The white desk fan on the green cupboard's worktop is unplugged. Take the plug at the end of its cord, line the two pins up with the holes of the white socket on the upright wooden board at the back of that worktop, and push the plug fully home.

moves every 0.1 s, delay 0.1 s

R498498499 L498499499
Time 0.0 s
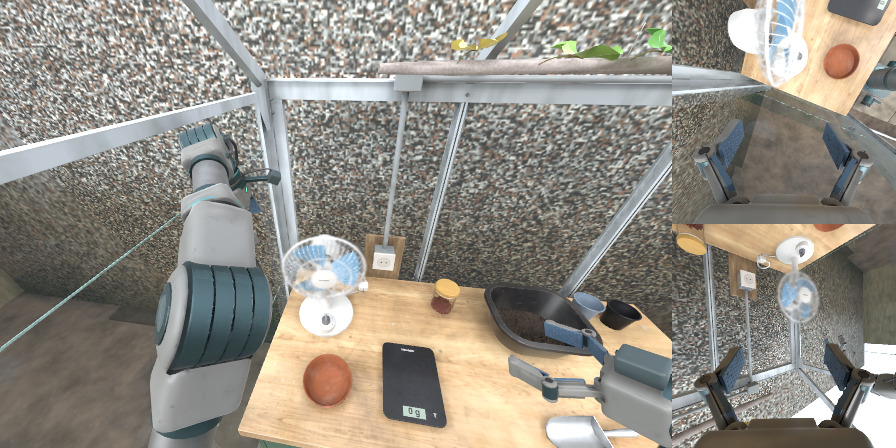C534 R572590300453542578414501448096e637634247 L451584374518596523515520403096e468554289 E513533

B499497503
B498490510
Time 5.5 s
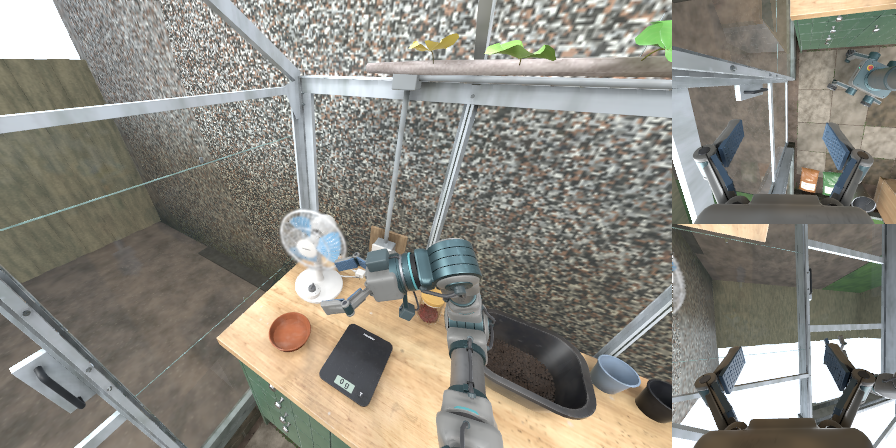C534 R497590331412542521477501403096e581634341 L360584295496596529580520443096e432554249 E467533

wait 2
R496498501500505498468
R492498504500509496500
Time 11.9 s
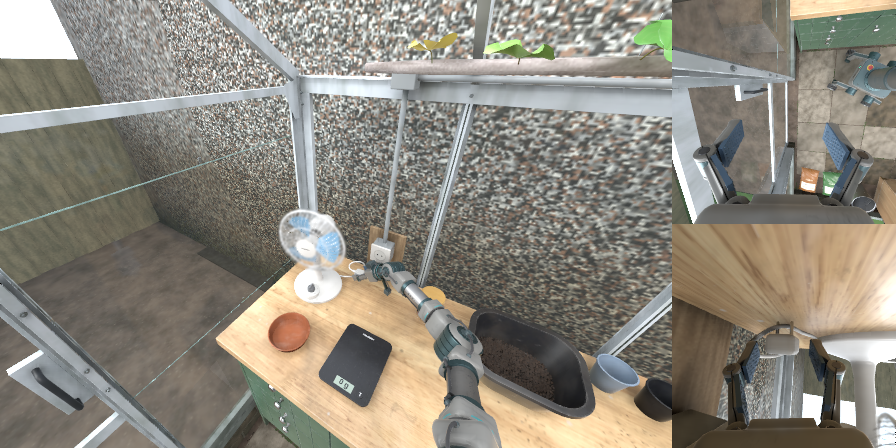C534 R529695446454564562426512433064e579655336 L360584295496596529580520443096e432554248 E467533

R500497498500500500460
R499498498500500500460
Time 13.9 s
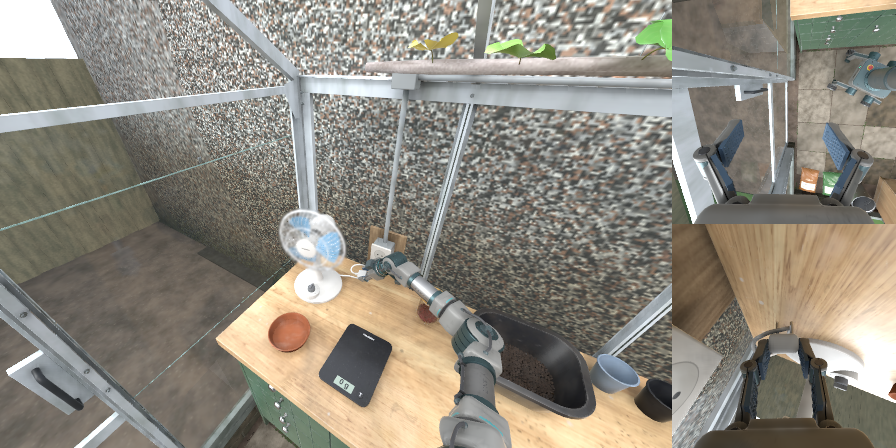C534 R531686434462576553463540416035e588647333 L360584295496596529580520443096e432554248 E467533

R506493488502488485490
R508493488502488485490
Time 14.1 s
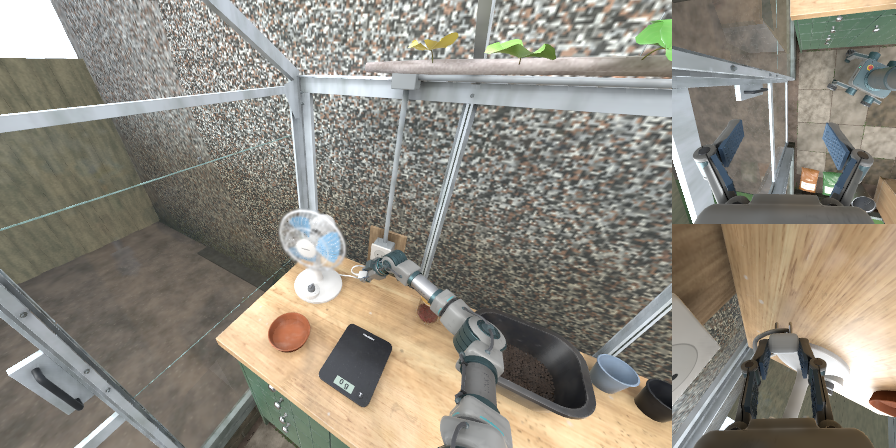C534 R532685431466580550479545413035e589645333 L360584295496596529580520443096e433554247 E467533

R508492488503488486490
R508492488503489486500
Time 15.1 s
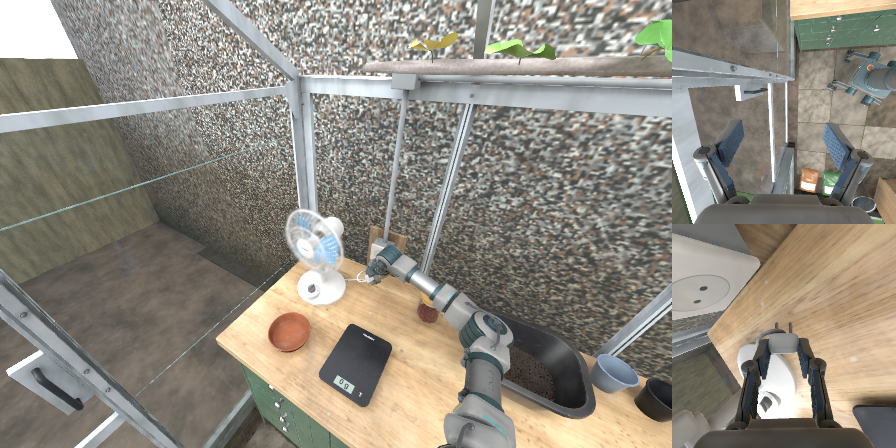C534 R537680424488587547541548422035e591640333 L360584295496596529580520443096e433554248 E467533

R505491498503489486500
R505491499503488485500
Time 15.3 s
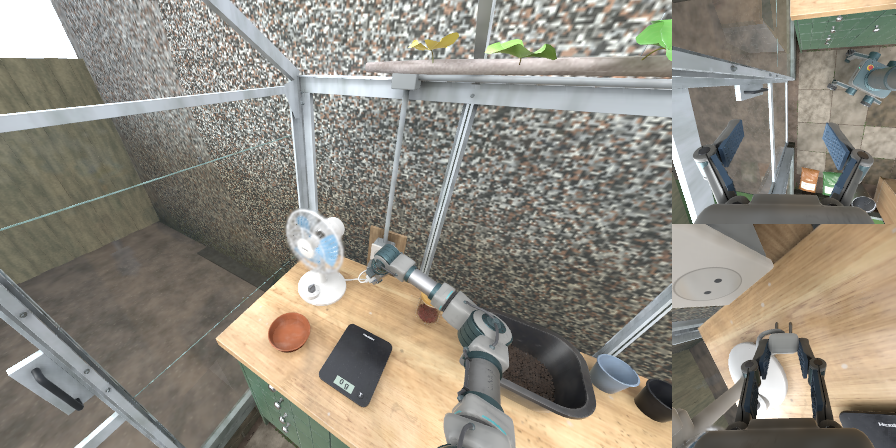C534 R538679424492587548552544427035e591640334 L360584295496596529580520443096e433554247 E467533

R505490501503488485500
R505490503503489486500
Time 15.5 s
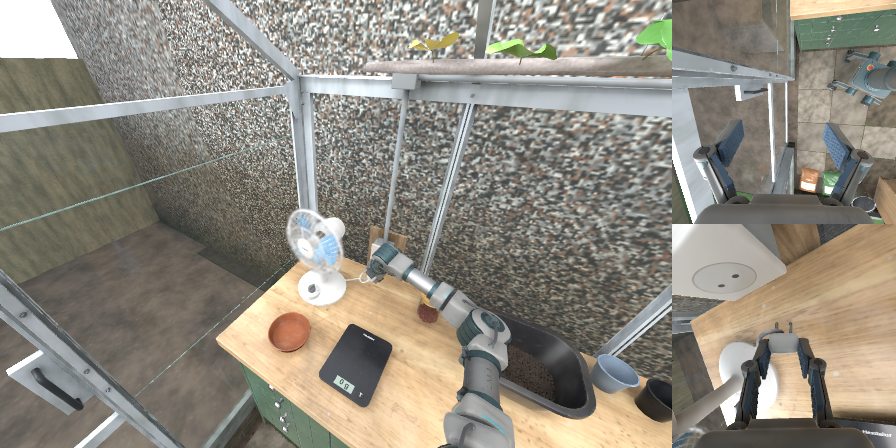C534 R538678424497587549564539434035e590639334 L360584295496596529580520443096e433554247 E467533

R505490505503489486500
R505490506503489485500
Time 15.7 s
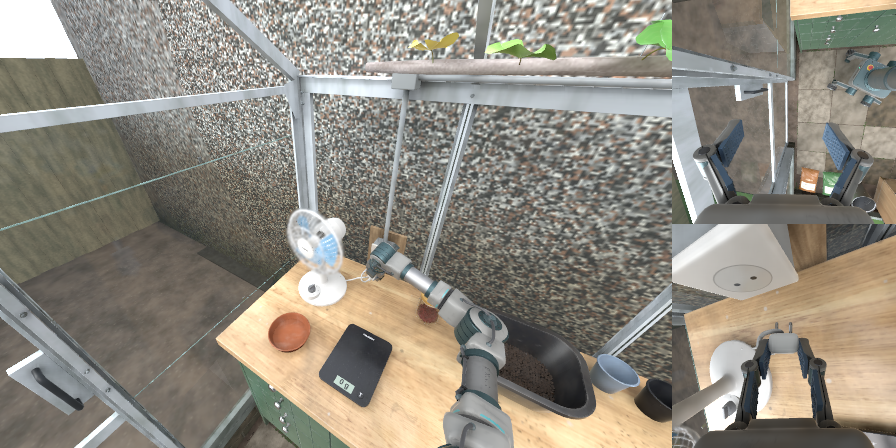C534 R539677426501586550573534441035e589639335 L360584295496596529580520443096e433554247 E467533

R505490506504490486500
R504490505504491488500
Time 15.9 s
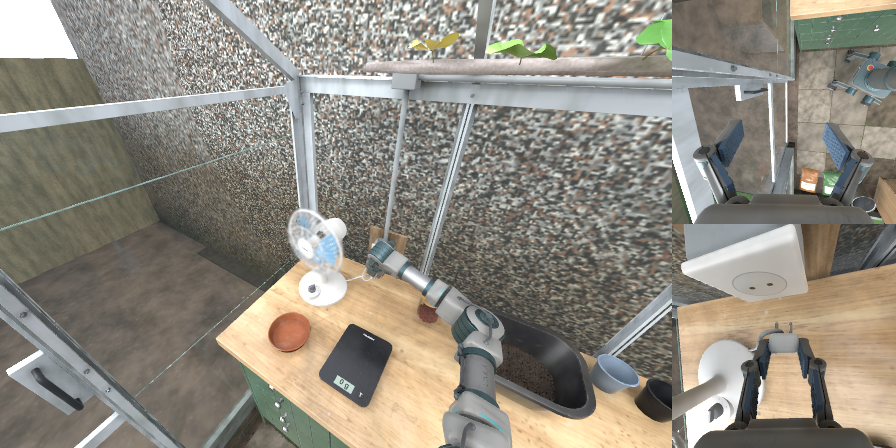C534 R540675428507585553583525450035e587638336 L360584295496596529580520443096e433554247 E467533

R504491503503492489500
R503492502502494491500
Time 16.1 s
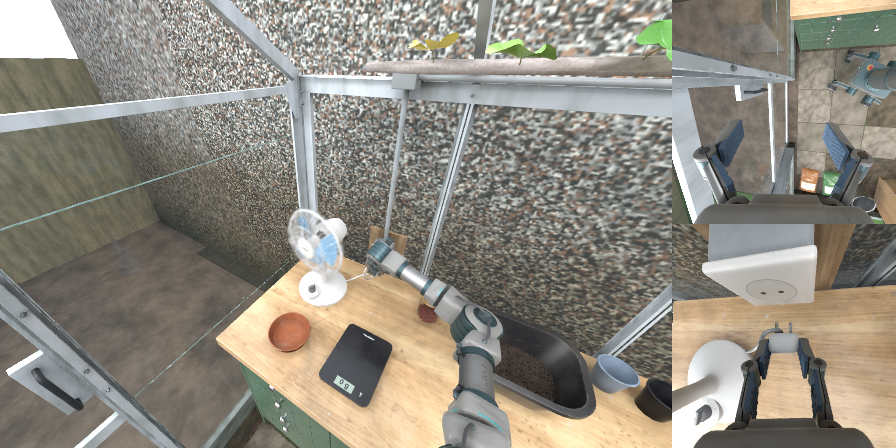C534 R540674429509583554587520455035e586638337 L360584295496596529580520443096e433554247 E467533

R503494502502496494500
R503495501502498496500
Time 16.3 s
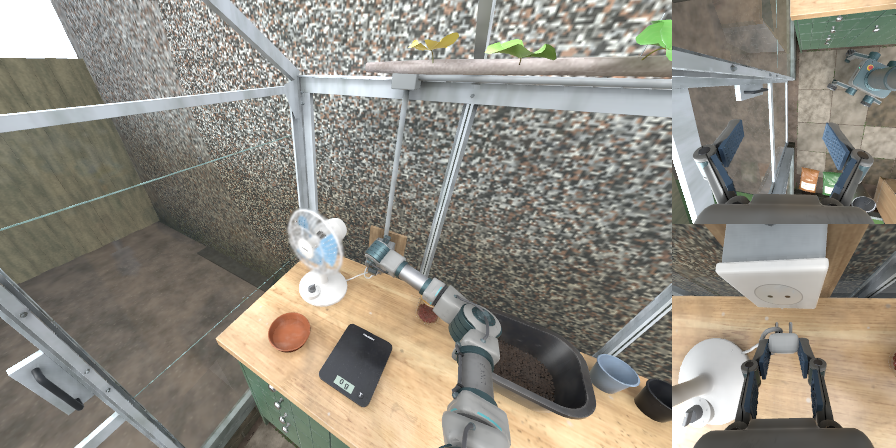C534 R541674430511582556590515460035e586638337 L360584295496596529580520443096e433554247 E467533

R503495499501499497500
hold
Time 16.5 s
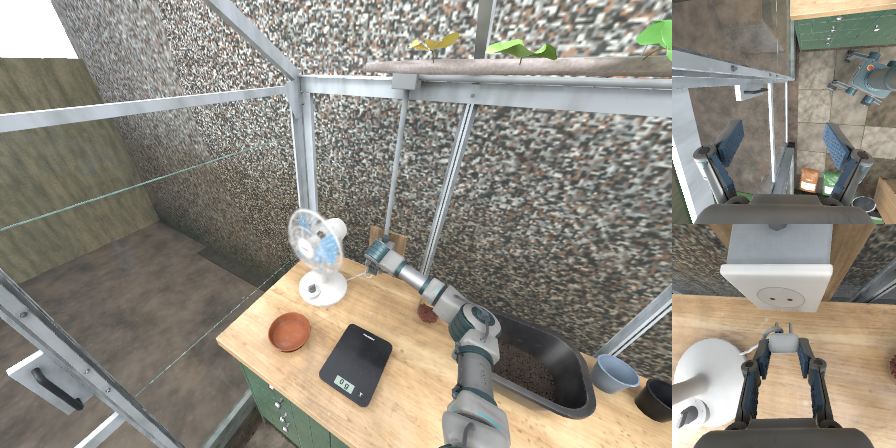C534 R541674430512582556591513461035e586638337 L360584295496596529580520443096e433554247 E467533

hold
R501496499
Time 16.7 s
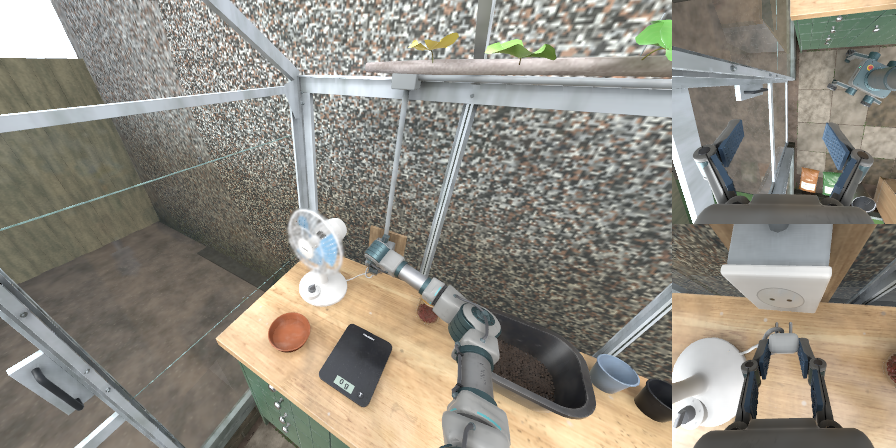C534 R541673430512582556591512462035e585638337 L360584295496596529580520443096e433554248 E467533

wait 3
R498495497500502504500
R496494495498504507500
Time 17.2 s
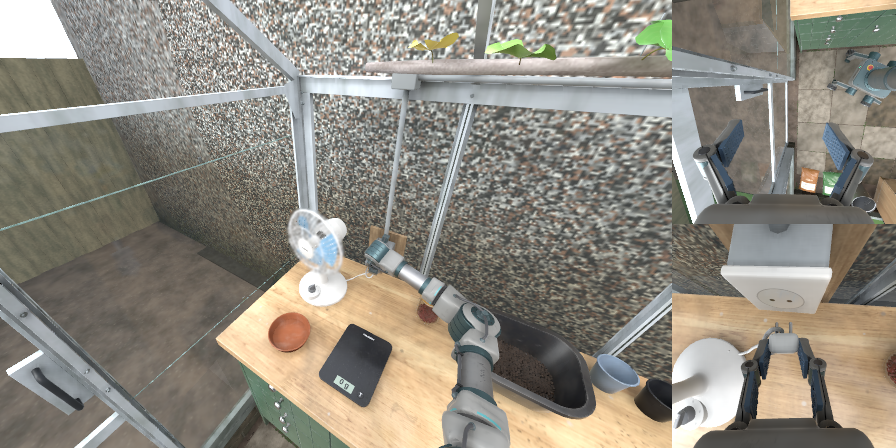C534 R541673430512582556591512461035e585638337 L360584295496596529580520443096e433554248 E467533

R494493493495506511500
R492492492494508513500
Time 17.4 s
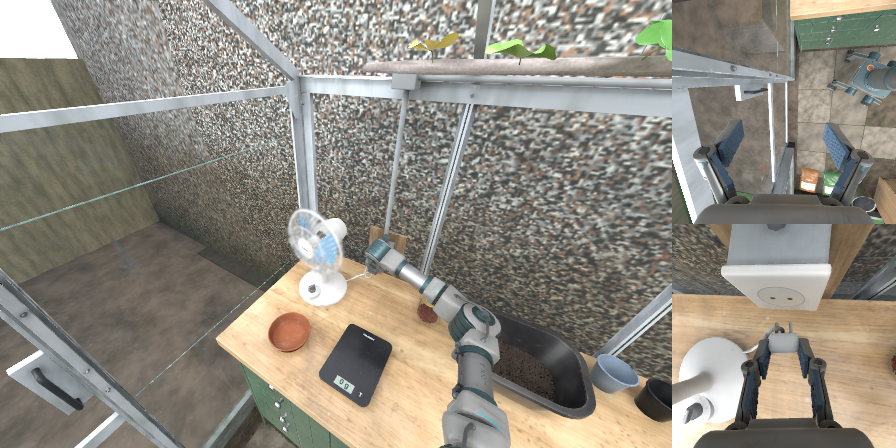C534 R540673429509583554590517459035e585637337 L360584295496596529580520443096e433554248 E467533

R491492492494508515500
R491493492493508515500
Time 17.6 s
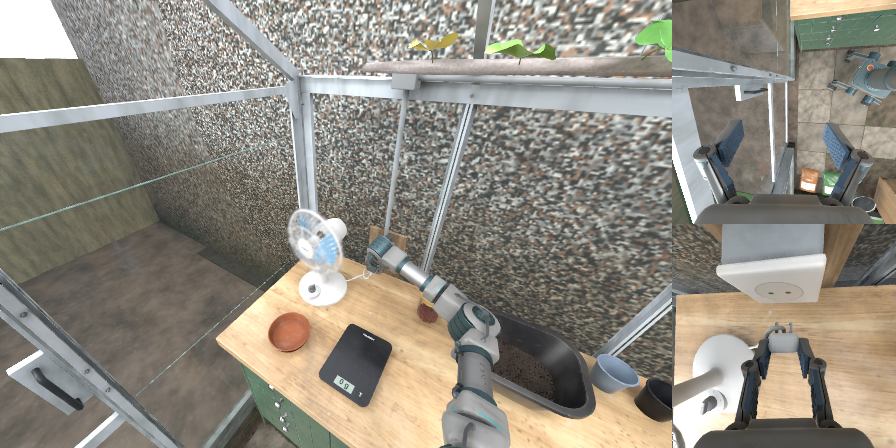C534 R538672428502587549584525452035e585637338 L360584295496596529580520443096e433554248 E467533

R492492493493508515500
R491492493493508515500
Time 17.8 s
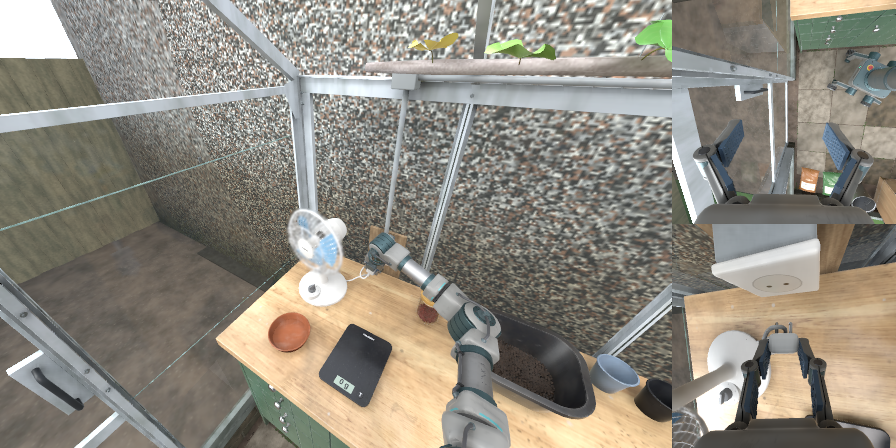C534 R536671427497589545580530447035e585637338 L360584295496596529580520443096e433554248 E467533

R491492493493508516500
R492493493493507516500
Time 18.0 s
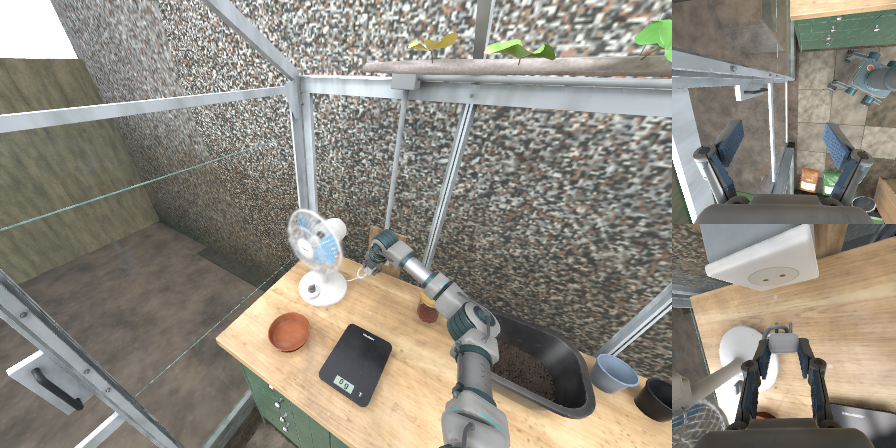C534 R535670426489591541573535441035e584637338 L360584295496596529580520443096e432554248 E467533

R493493494493507515500
R494493495493507515500
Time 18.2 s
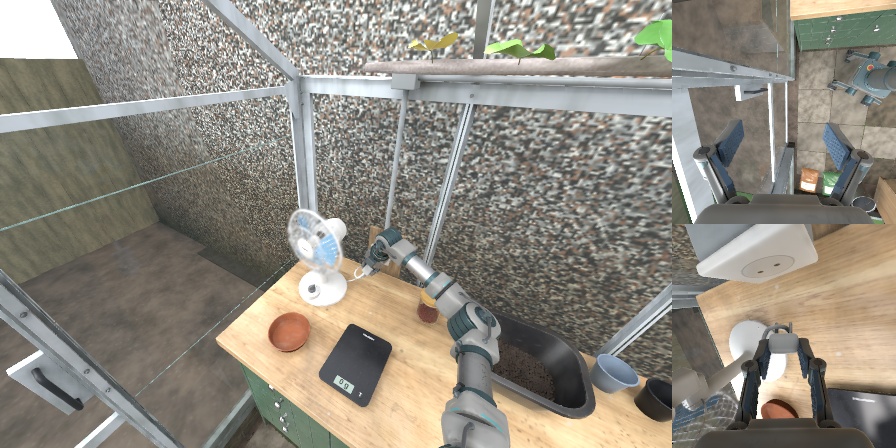C534 R533669425480591537564541435035e585637338 L360584295496596529580520443096e432554248 E467533

R493493496493507515500
R494494496493508515500
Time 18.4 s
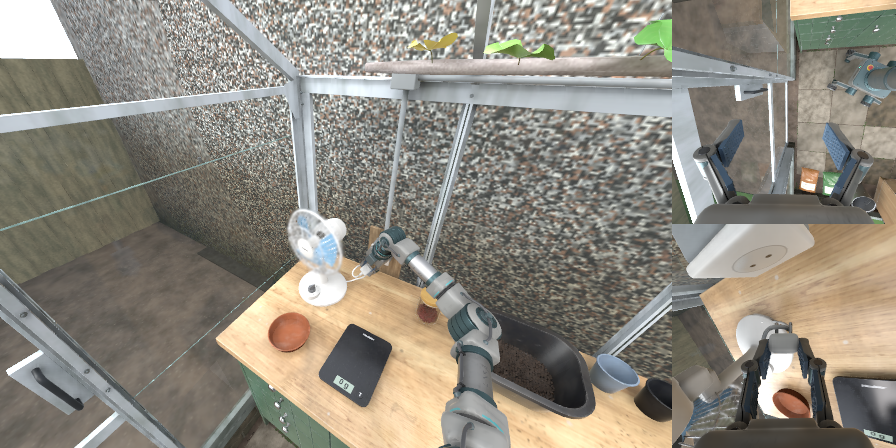C534 R531668424471590533556544430035e585638338 L360584295496596529580520443096e432554248 E467533

R494494496493508515500
R495494497493507515500
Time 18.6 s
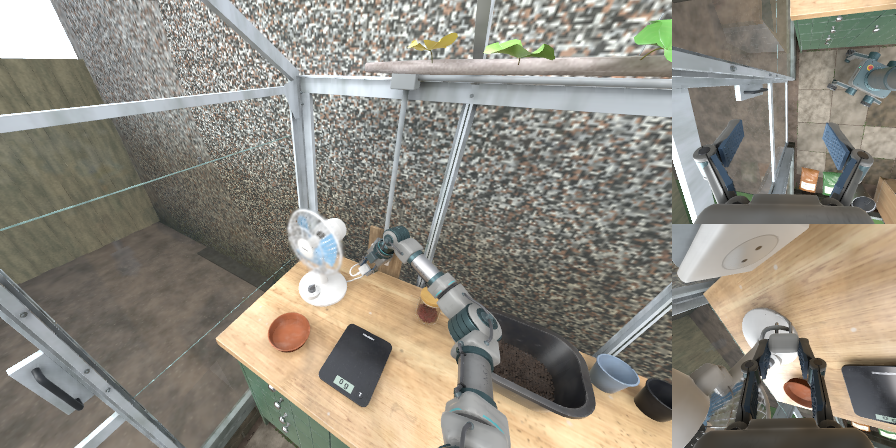C534 R530667424463588530547546424035e585638337 L360584295496596529580520443096e432554248 E467533

R496493499494507515500
R496494499493507515500
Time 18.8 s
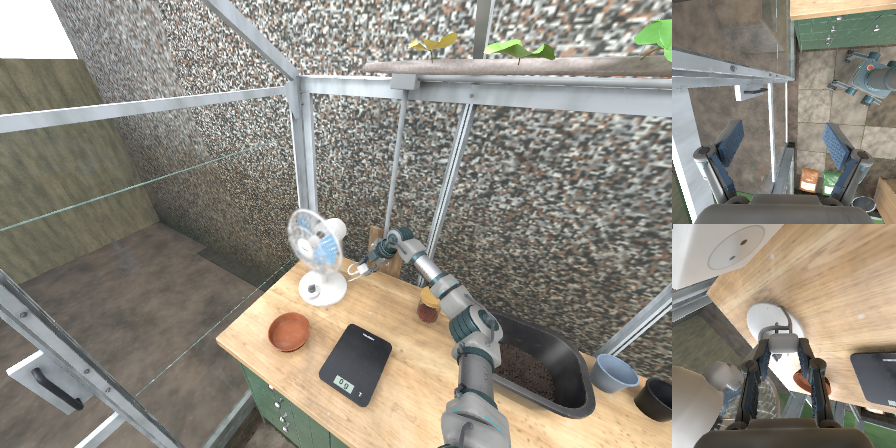C534 R529666423455585528537546419035e586639337 L360584295496596529580520443096e432554248 E467533

R496494499493507515500
R496495500493508515500
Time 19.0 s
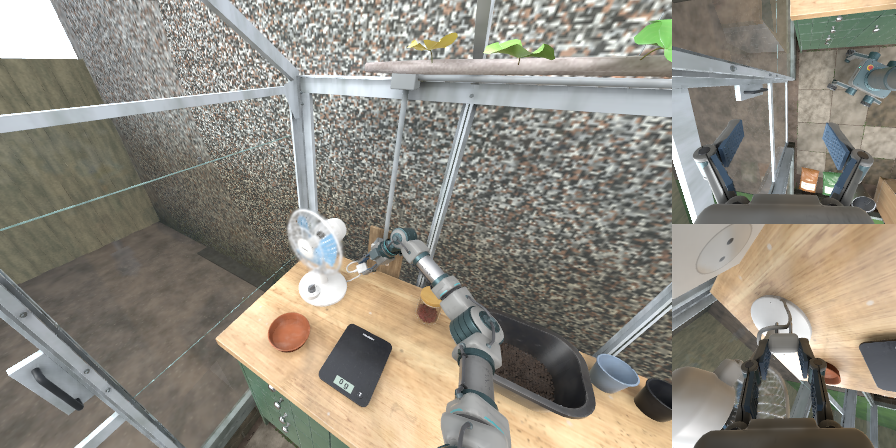C534 R528665424447581526527545415035e586640336 L360584295496596529580520443096e432554248 E467533

R497494501493508515500
R498493501494507515500
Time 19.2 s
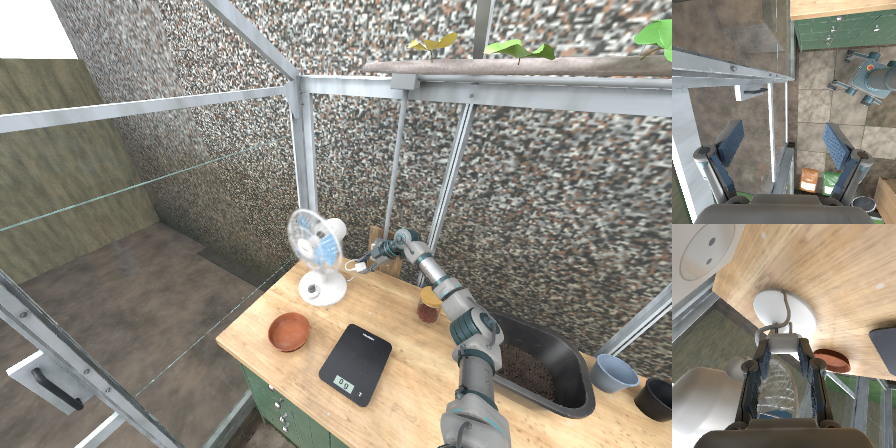C534 R527665424439575525517543411035e587641336 L360584295496596529580520443096e432554248 E467533

R499492501494507516500
R500491501493507516500
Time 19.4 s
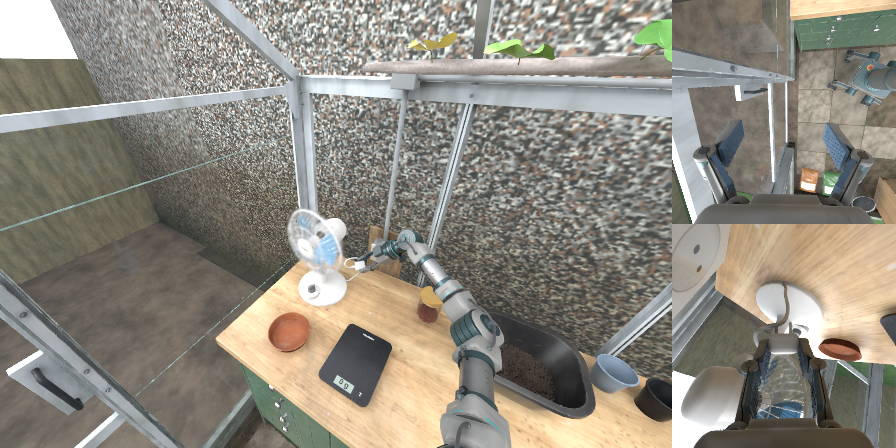C534 R527664425432569525507540409035e587642335 L360584295496596529580520443096e432554248 E467533

R500490501493507515500
R501488502493508515500
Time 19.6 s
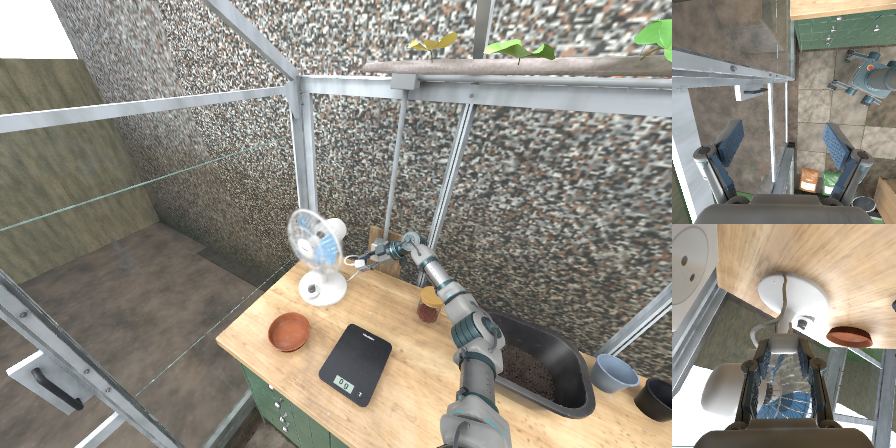C534 R527662425426562525498535406035e587643335 L360584295496596529580520443096e432554248 E467533

R501488502493508515500
R501488503494507515500
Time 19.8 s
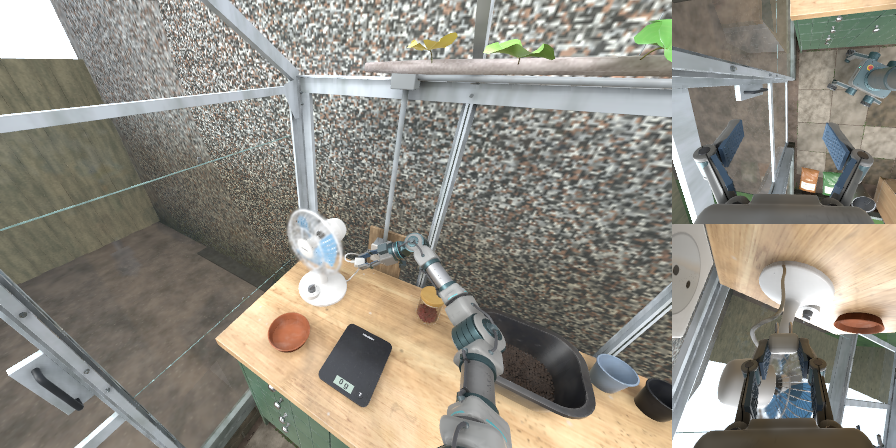C534 R527660426421555526488529405035e588644334 L360584295496596529580520443096e432554248 E467533

R501489503494507515500
R501489503494507514500
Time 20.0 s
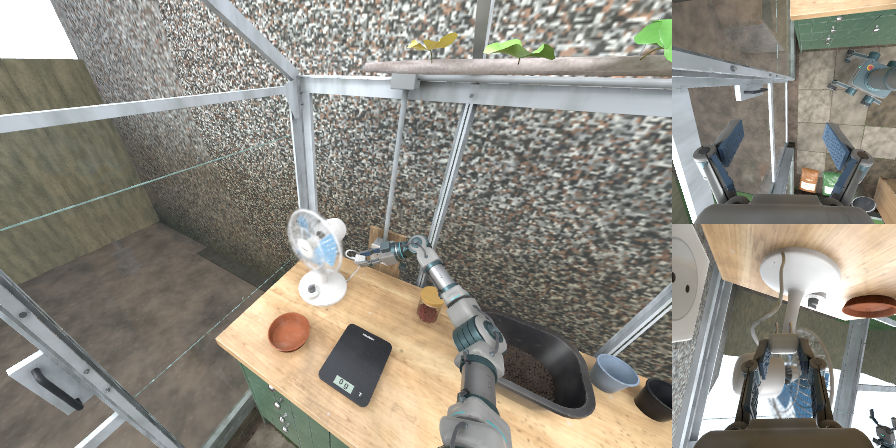C534 R528658428416547528480522405035e588645334 L360584295496596529580520443096e432554248 E467533

R501490502495506512500
R501492501496505510500
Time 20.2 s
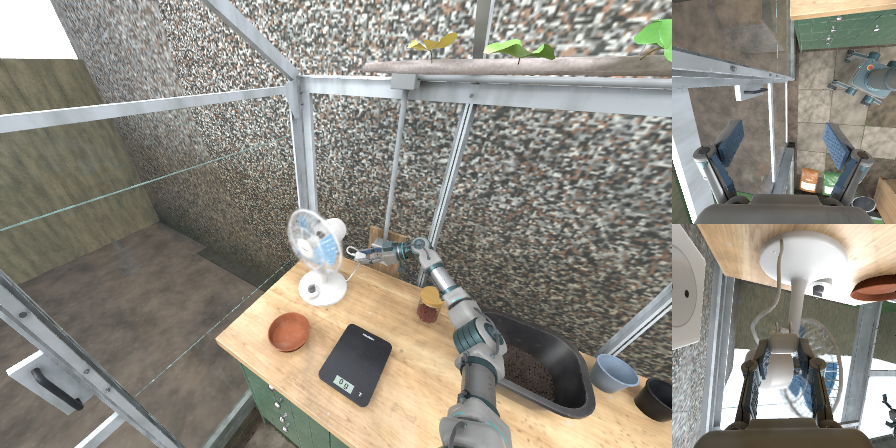C534 R528656429413539531473515405035e589647333 L360584295496596529580520443096e432554248 E467533

R501493501497503508500
R500494500498502506500
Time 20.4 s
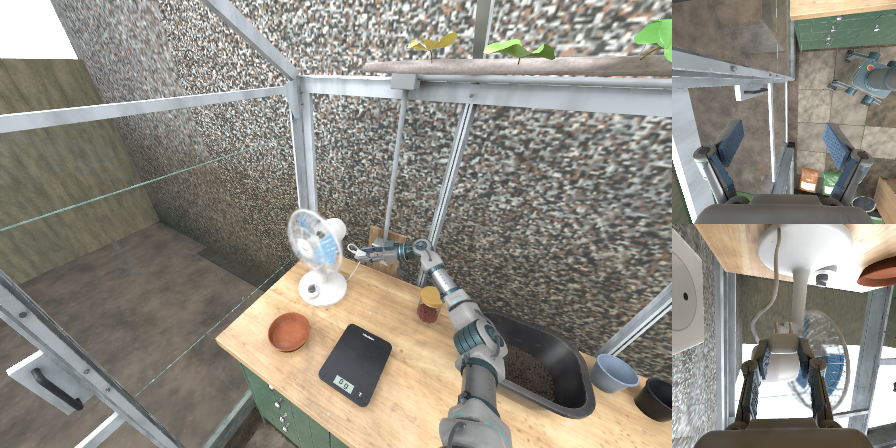C534 R528655429412533533468509406035e589648332 L360584295496596529580520443096e432554248 E467533

hold
hold
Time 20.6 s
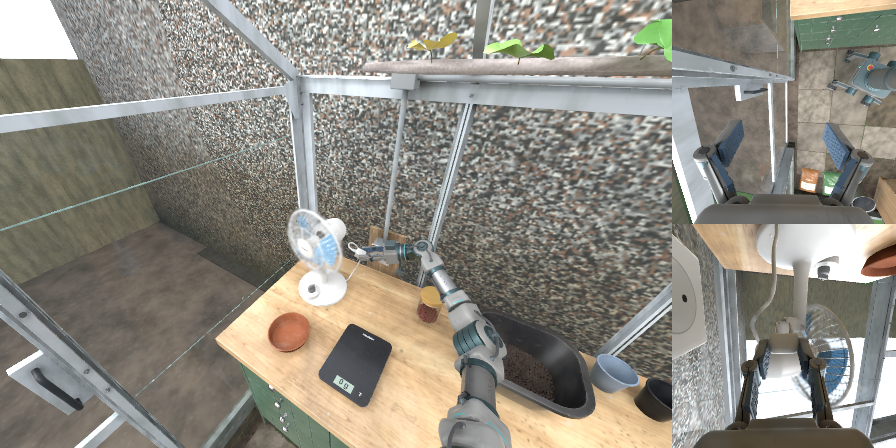C534 R528655430411529534466506406035e589648332 L360584295496596529580520443096e432554248 E467533

hold
hold
R500497497502498496500
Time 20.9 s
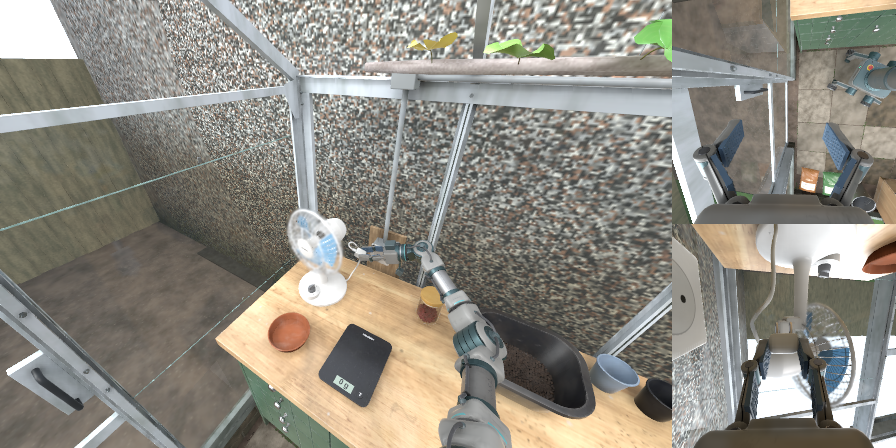C534 R528654430411529534466506406035e589648332 L360584295496596529580520443096e432554248 E467533

R501497496504496491500
R501497494505494487500
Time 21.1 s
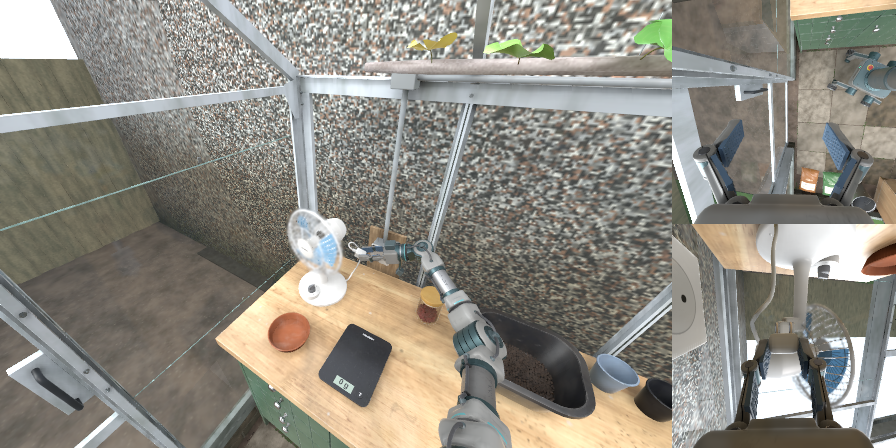C534 R528654430411531533468507406035e589648333 L360584295496596529580520443096e432554248 E467533

R501497494506493485500
R501497494506493484500
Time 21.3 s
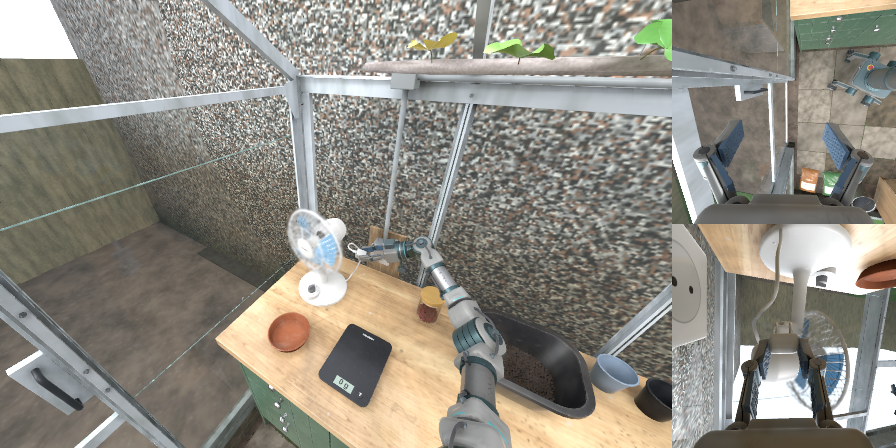C534 R529654429413539531473514405035e588646334 L360584295496596529580520443096e432554247 E467533

R501497494506493484500
R501497494506492484500
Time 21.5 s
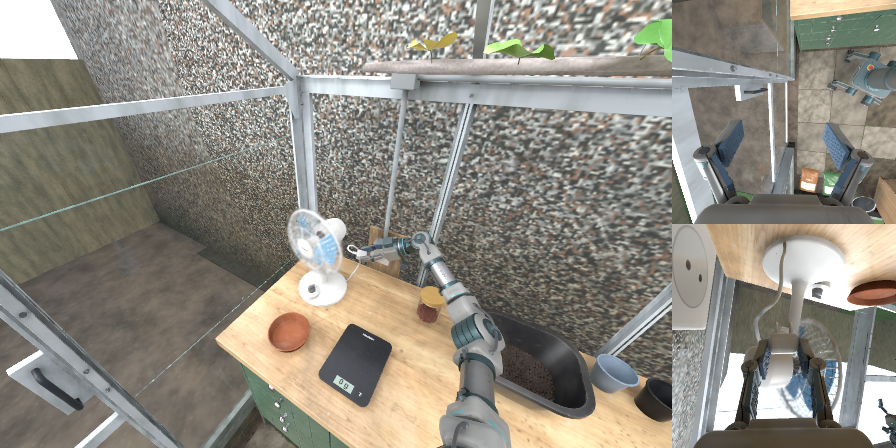C534 R529654429417548528480521404035e587643335 L360584295496596529580520443096e432554248 E467533

R501498494506492484500
R501498494507493484500
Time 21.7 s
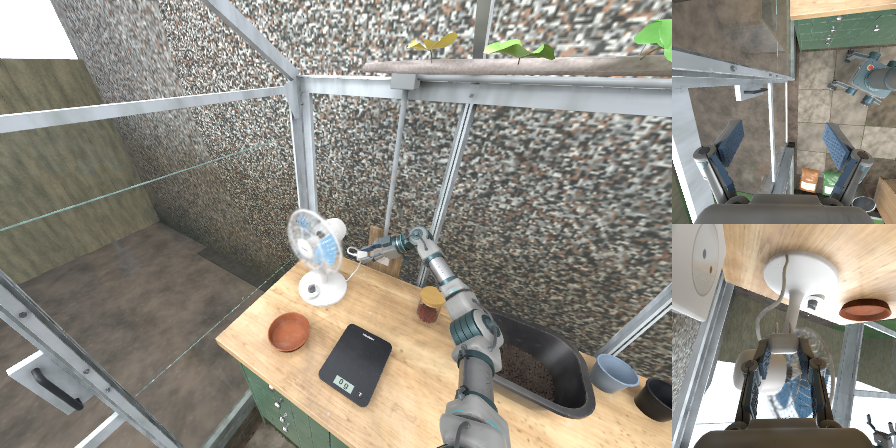C534 R529654428422557525488527404035e586641336 L360584295496596529580520443096e432554248 E467533

R501498495507493484500
R502498495506493484500
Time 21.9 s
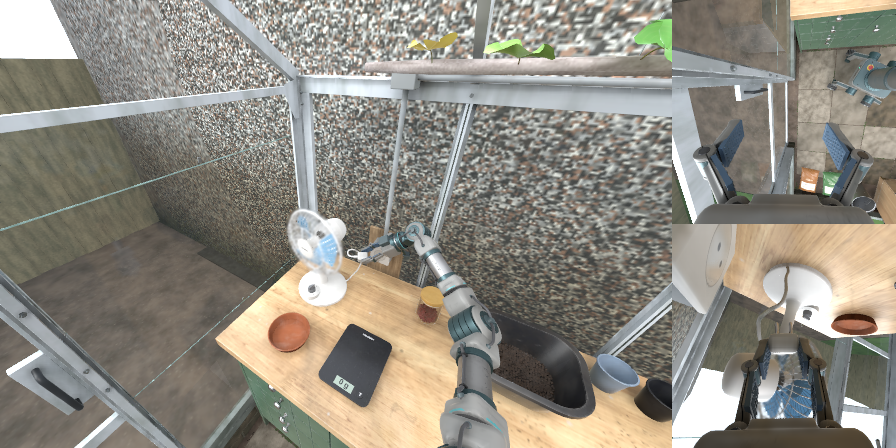C534 R530655427428565524497532405035e585639337 L360584295496596529580520443096e432554247 E467533

R502499495506492484500
R502499496506492484500
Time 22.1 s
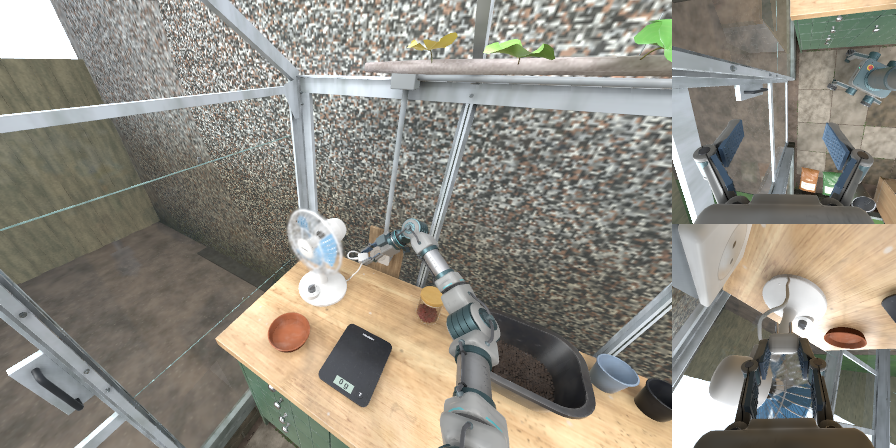C534 R530655426435573524507536407035e584637338 L360584295496596529580520443096e432554248 E467533

R502499496506493484500
R502499496506493484500
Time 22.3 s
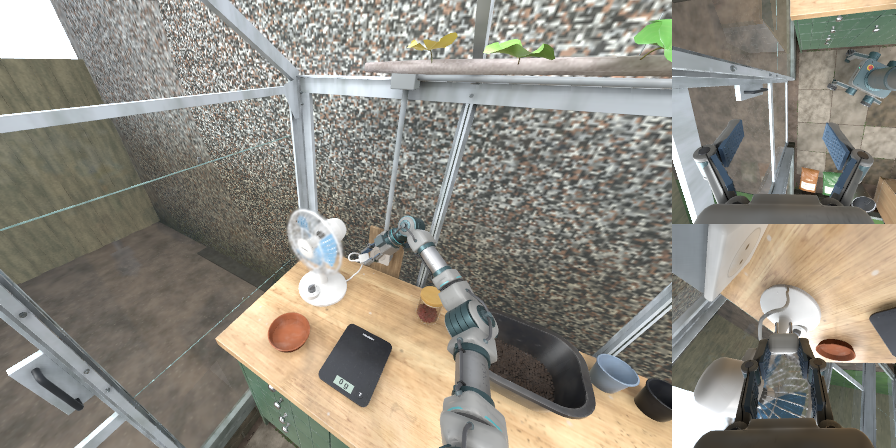C534 R531655426443579523517539409035e583635339 L360584295496596529580520443096e432554248 E467533

R502500497506493484500
R502500498506492484500
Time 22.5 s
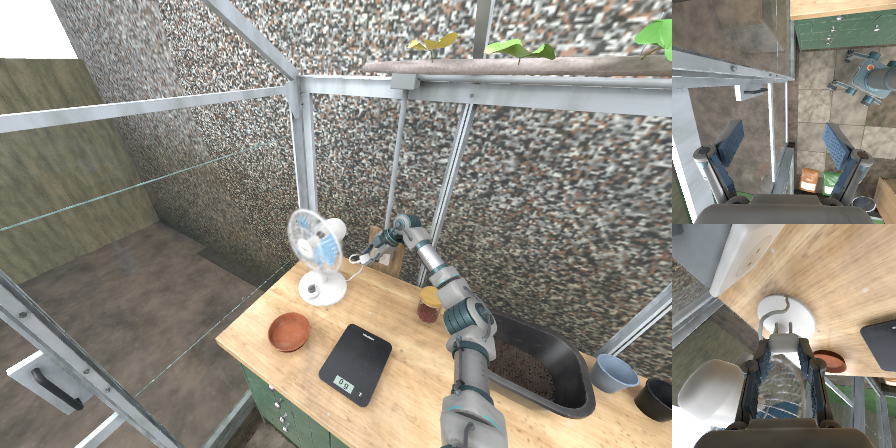C534 R531656426452585524526540412035e582634340 L360584295496596529580520443096e432554248 E467533

R503501498506492484500
R503501498506493484500
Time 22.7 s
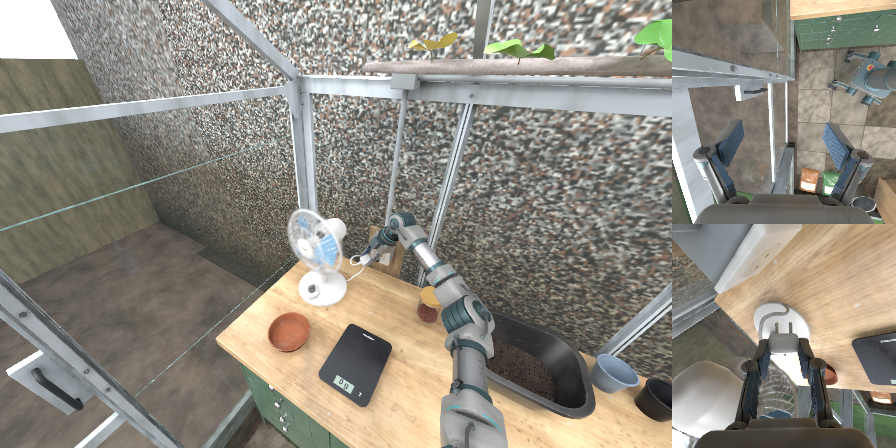C534 R532656426464590526539539417035e580632341 L360584295496596529580520443096e432554248 E467533

R504501499506493484500
R504500499506493484500
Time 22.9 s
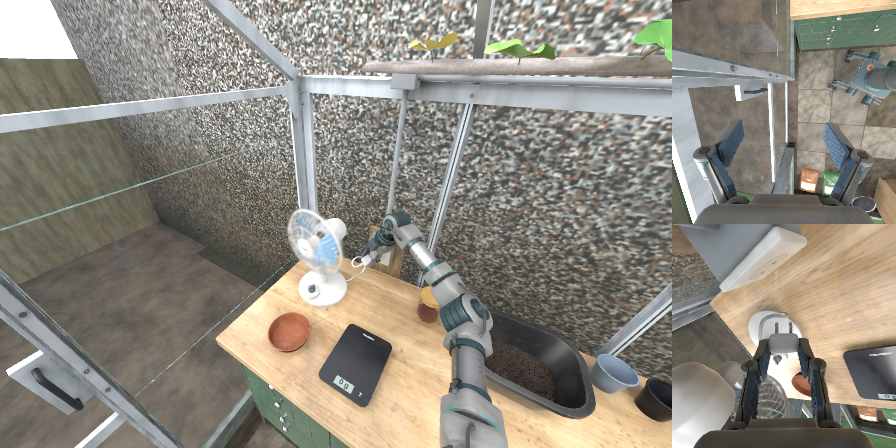C534 R532657426472592527546538420035e580632341 L360584295496596529580520443096e432554248 E467533

R504501500506493484500
R504502500506492484500
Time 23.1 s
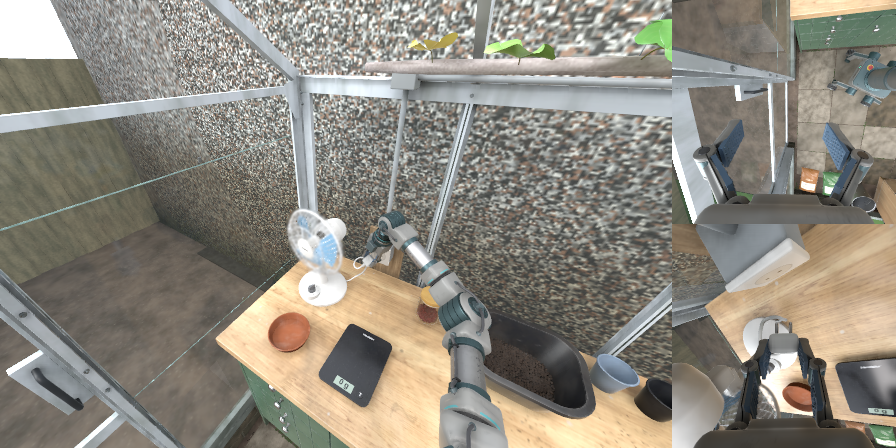C534 R533658426481594530555535424035e579631341 L360584295496596529580520443096e432554248 E467533

R504502501506492484500
R505502501506493483500
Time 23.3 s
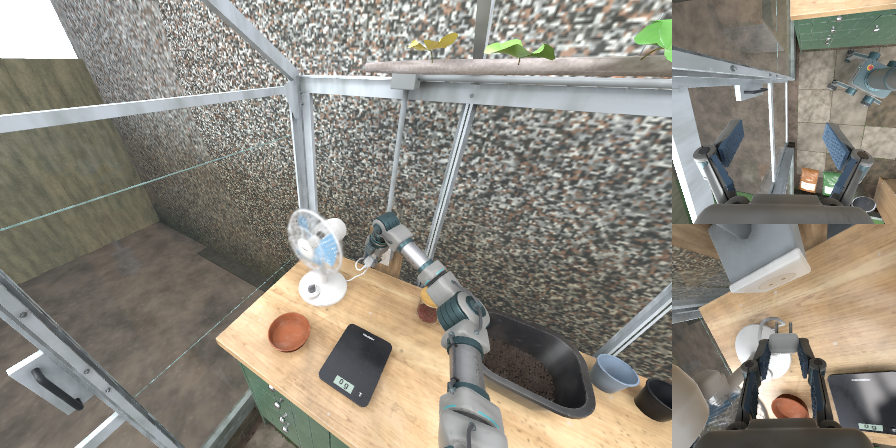C534 R534659426491594533563531429035e578631342 L360584295496596529580520443096e432554248 E467533

R505502501507493483500
R505503501507493484500
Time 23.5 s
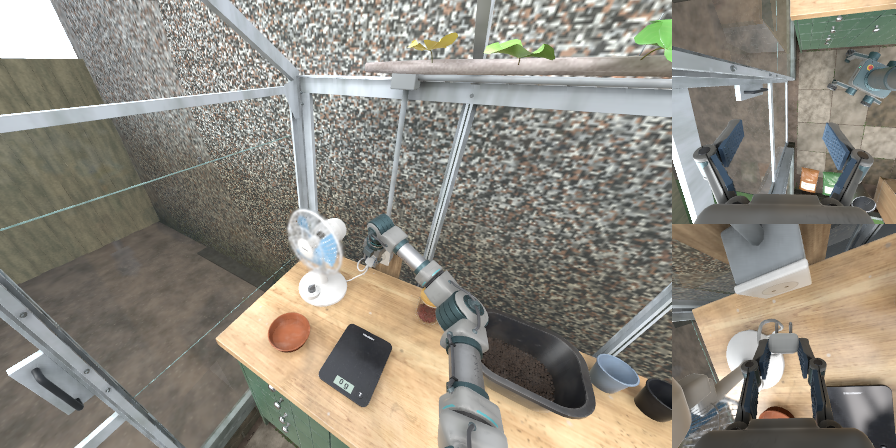C534 R536660427501593537571525434035e577631342 L360584295496596529580520443096e432554248 E467533

R505504502506493484500
R505504503506493484500
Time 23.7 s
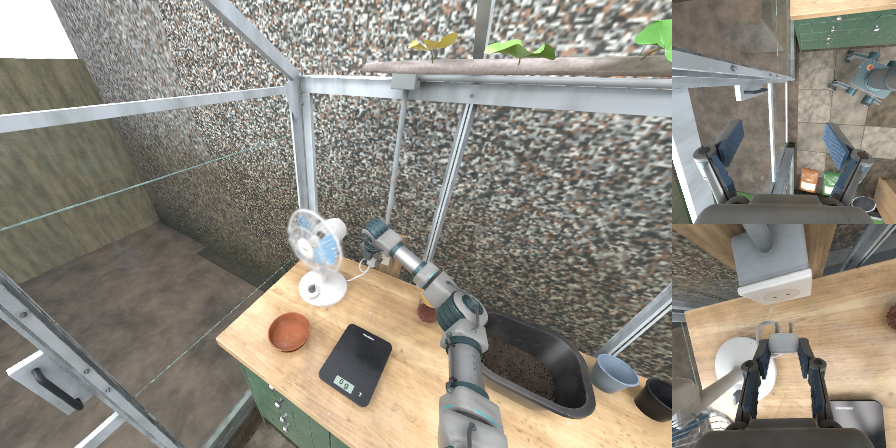C534 R537661428511590542577519439035e577631342 L360584295496596529580520443096e432554248 E467533

R504503503506493485500
R505503503505494487500
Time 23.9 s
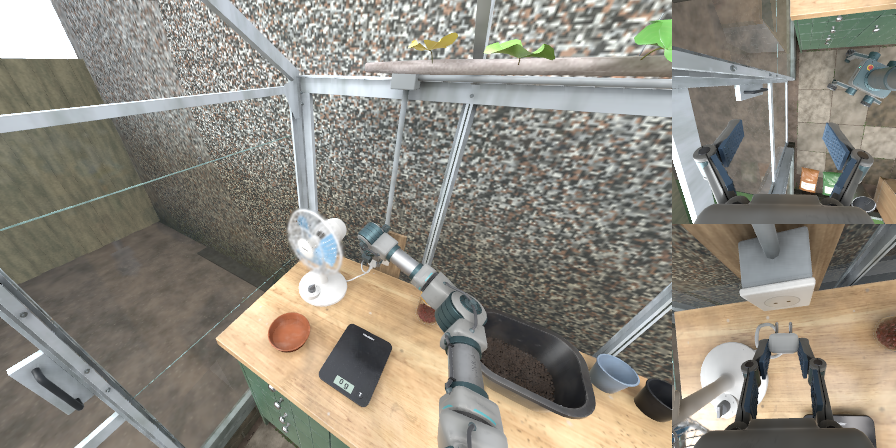C534 R538662429519586546582512444035e577632342 L360584295496596529580520443096e432554248 E467533

R505503502504495490500
R504502501503496492500
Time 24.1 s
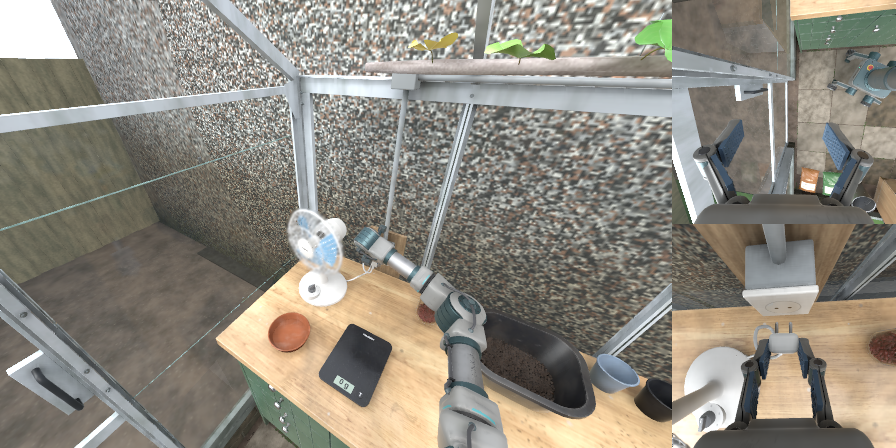C534 R539664430525582551585505448035e577632342 L360584295496596529580520443096e432554248 E467533

R503500501502498495500
R501499500501499497500
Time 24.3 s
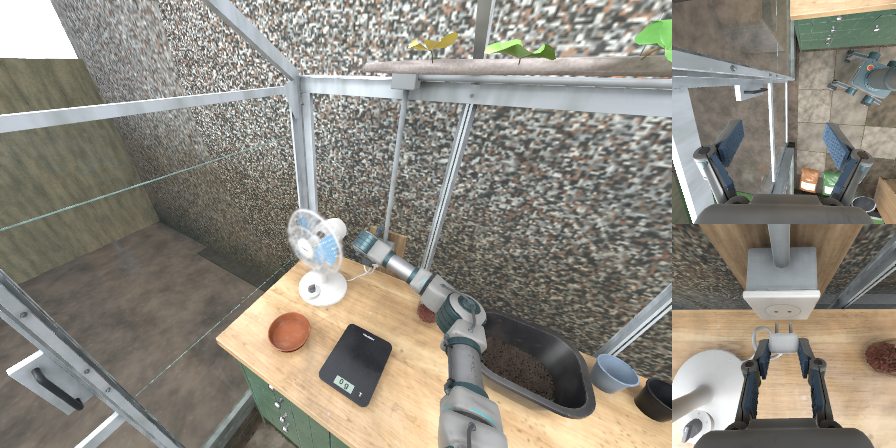C534 R540665431529580553587501451035e577633342 L360584295496596529580520443096e432554248 E467533

hold
hold
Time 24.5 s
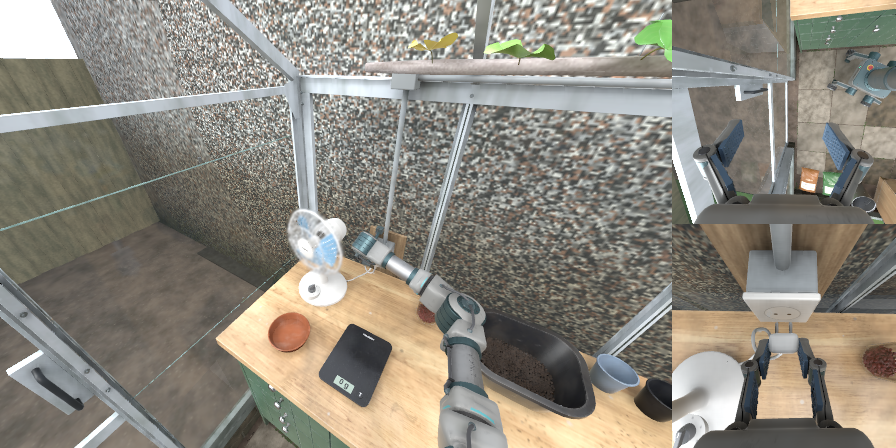C534 R540665431530579554588499452035e577633342 L360584295496596529580520443096e432554248 E467533

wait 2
R500498500500502500500
R500498501500504500500
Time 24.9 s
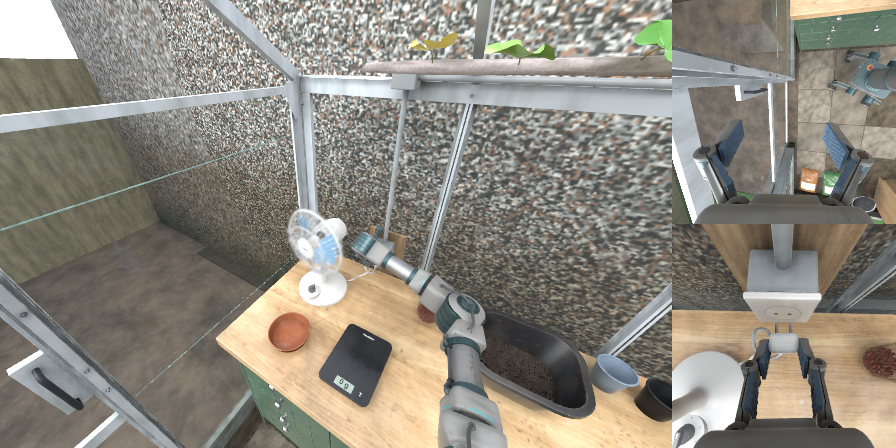C534 R540665431530579554588499452035e577633342 L360584295496596529580520443096e432554248 E467533

R499498501501503500500
R499498501501502500500
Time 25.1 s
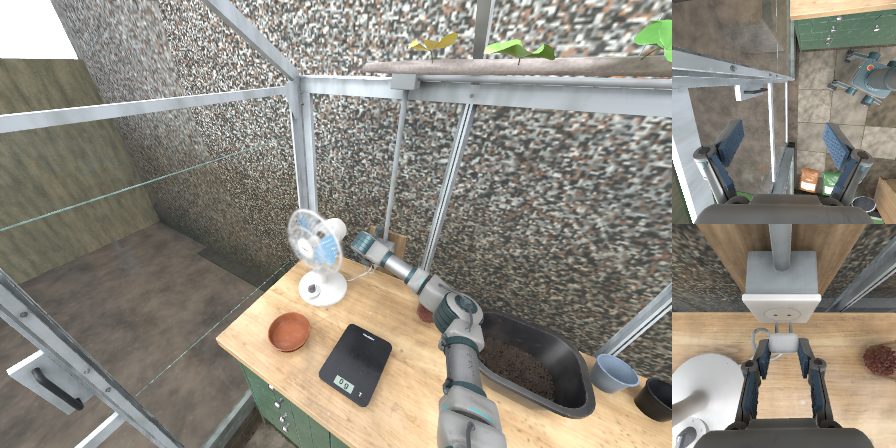C534 R540665432532579553586499450035e575633343 L360584295496596529580520443096e432554248 E467533

R501497501
R503497501
